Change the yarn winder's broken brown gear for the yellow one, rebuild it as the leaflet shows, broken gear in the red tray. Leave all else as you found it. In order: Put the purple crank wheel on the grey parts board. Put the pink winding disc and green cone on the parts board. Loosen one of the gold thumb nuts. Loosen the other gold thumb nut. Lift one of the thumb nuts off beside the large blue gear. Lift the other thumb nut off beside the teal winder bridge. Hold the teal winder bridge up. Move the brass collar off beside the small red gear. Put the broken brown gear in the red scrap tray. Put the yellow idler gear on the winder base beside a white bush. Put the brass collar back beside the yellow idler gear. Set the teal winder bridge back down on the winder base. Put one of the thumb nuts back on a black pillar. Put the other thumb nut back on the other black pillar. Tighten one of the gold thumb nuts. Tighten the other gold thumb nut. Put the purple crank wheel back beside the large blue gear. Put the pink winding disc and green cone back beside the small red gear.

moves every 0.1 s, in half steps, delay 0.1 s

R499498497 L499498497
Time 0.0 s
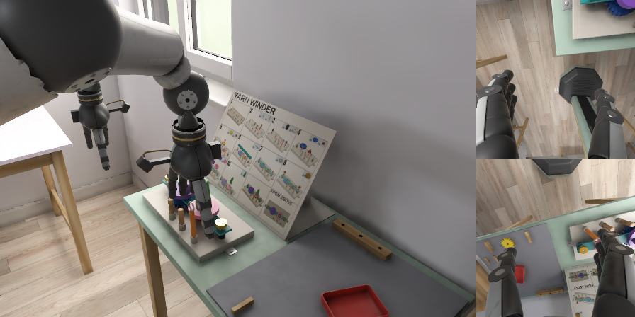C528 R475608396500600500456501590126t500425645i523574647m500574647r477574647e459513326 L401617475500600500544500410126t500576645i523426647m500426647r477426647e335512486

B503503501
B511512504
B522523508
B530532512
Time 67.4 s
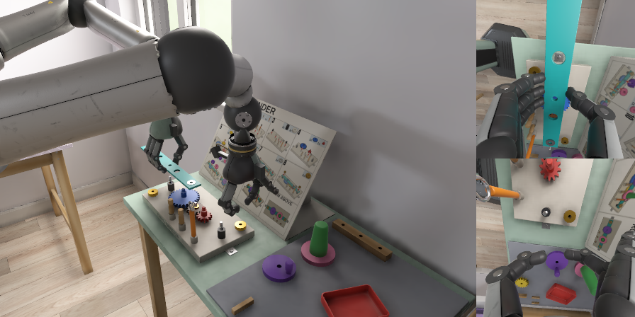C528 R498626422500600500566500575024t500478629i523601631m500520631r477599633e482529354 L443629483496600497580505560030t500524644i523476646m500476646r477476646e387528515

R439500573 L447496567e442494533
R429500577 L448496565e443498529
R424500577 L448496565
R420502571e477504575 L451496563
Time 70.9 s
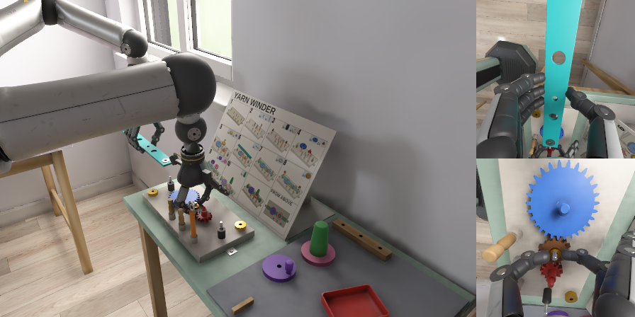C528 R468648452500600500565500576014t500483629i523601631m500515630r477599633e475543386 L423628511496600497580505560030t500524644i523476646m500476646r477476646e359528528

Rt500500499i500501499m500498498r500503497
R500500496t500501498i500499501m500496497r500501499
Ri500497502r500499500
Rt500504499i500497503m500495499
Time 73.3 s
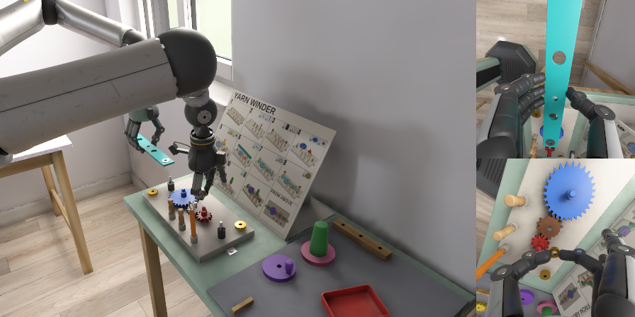C528 R476636451500600504528497596010t500484629i523579645m500512630r477580644e476533381 L423628511496600497580505560030t500524645i523477646m500477646r477476646e359527528

R519498495503464499500
R517500496504464500500
R519500497504466500500e498492499
R519500495503466499500
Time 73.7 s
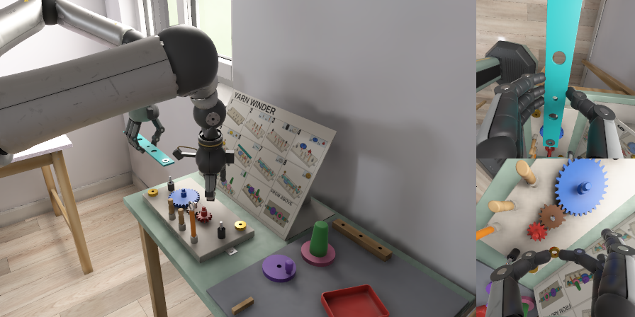C528 R480636451499600506501494600010t500484629i523578645m500512630r477578645e476532379 L423628511496600497580505560030t500524645i523477646m500477646r477476646e359527528

R517502496503464499500
R512504496504466500500
R510506496504470500500
R515516495503478499500
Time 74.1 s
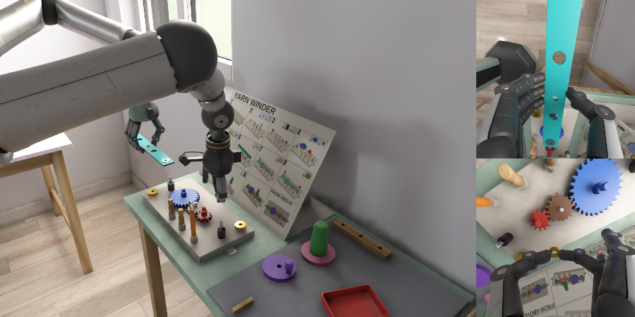C528 R484637451497600507474492596010t500484629i523578645m500512630r477578645e476530379 L423628511496600497580505560030t500524645i523477646m500477646r477476646e359528528

R514526497503486499500
R510540497
R503546497
R501544496
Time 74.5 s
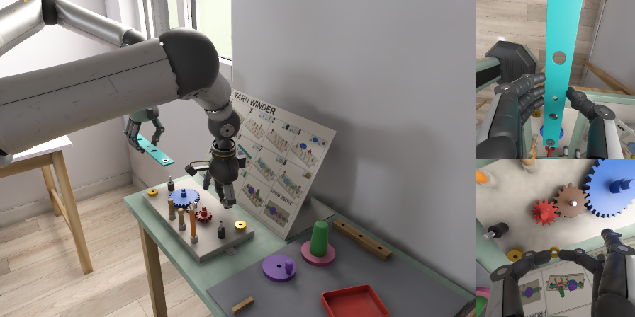C528 R487643450497600508463491592010t500484629i523578645m500512630r477578645e476534379 L423628511496600497580505560030t500524645i523477646m500477646r477476646e359528528

R497536497e495520517
R499518497e494508515
R499502497e497506507
Re501510503
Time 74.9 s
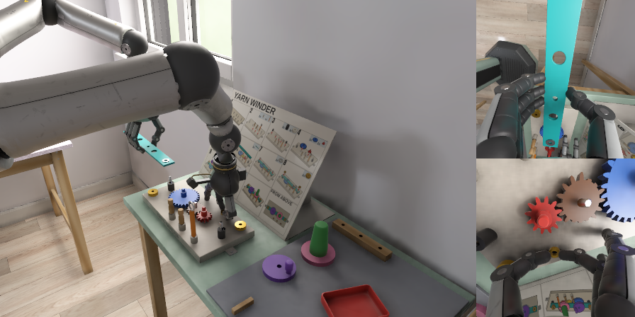C528 R487651450497600509463491592010t500484629i523579645m500512630r477578645e476538381 L423628511496600497580505560030t500524645i523477646m500477646r477476646e359528528

hold
hold
hold
hold
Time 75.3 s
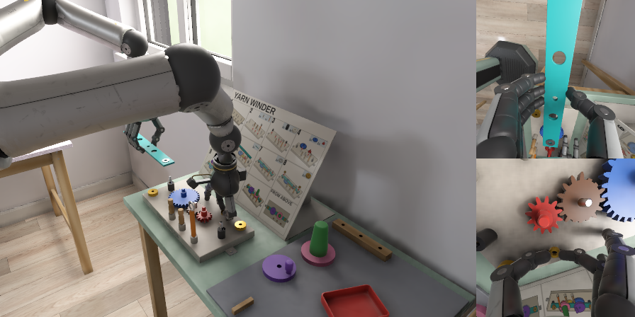C528 R487651450497600509463491592010t500484629i523579644m500512630r477578645e477539381 L423628511496600497580505560030t500524645i523477646m500477646r477476646e359527528

Rt500504498m500494497
R499498497t500500501i500501500m500499500
R499496497t500499500i500501500m500501500
Ri500499500
R499492497t500498500i500499500m500502500
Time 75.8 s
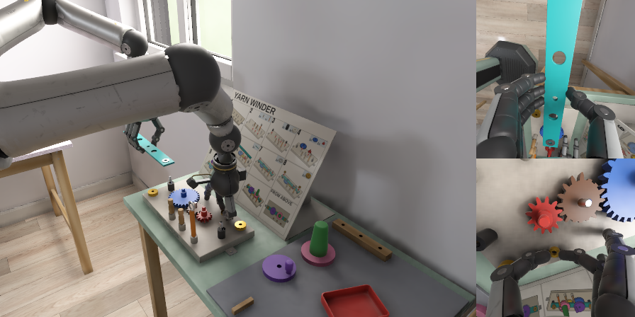C528 R487651450497600509463491592010t500483630i523580644m500512631r477578645e477538381 L423628511496600497580505560030t500524645i523477646m500477646r477476646e359527528

R499490497t500497500i500506497m500505500r500507497
R499486497t500494500i500512494m500508500r500512494
R499484497t500491500i500515491m500510500r500514492
R499470497t500493499i500512492r500515490
